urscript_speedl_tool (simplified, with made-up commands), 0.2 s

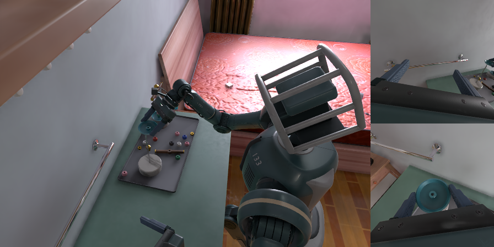R -153 725 774, -67 64 -38, -49 1 87, 81. L -134 611 263, -86 14 49, 51 16 85, 110. Base. Camera 1769, 0 68 74, 100 0 0

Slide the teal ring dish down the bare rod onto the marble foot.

right: speedl(in_tool([0.030, 0.001, 0.049, 0.00, 0.00, 0.00]), a=5)
right: rq_move(91)
left: speedl(in_tool([0.000, 0.000, 0.000, 0.00, 0.00, 0.00]), a=5)
left: rq_move(0)
set_base([0.000, 0.000, 0.00])
